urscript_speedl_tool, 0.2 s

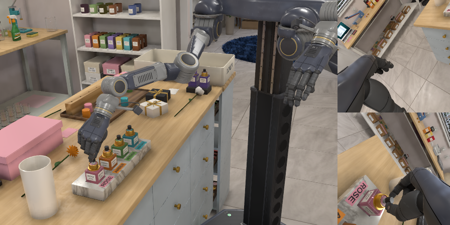R -264 611 1050, -28 96 3, -25 -4 -97, 3, tips 15 34 124, 16 59 126, 7 45 65, -10 42 57, -21 42 52. L 350 387 972, 0 100 0, 75 0 66, 96, tips 15 12 123, 21 -106 124, 4 -106 125, -13 -107 122, -28 -104 102. Base. Camera 737, -1 40 91, 100 3 0

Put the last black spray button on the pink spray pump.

speedl(in_tool([0.001, 0.000, 0.012, 0.00, 0.00, 0.00]), a=5) # right
rq_move(255) # right
set_thumb([0.000, 0.000, 0.000]) # right
set_index([0.000, 0.000, 0.000]) # right
set_middle([0.000, 0.000, 0.000]) # right
set_ring([0.000, 0.000, 0.000]) # right
set_little([0.000, 0.000, 0.000]) # right
speedl(in_tool([0.000, 0.000, 0.000, 0.00, 0.00, 0.00]), a=5) # left
rq_move(0) # left
set_thumb([0.000, 0.000, 0.000]) # left
set_index([0.000, 0.000, 0.000]) # left
set_middle([0.000, 0.000, 0.000]) # left
set_ring([0.000, 0.000, 0.000]) # left
set_little([0.000, 0.000, 0.000]) # left
set_base([0.000, 0.000, 0.00])
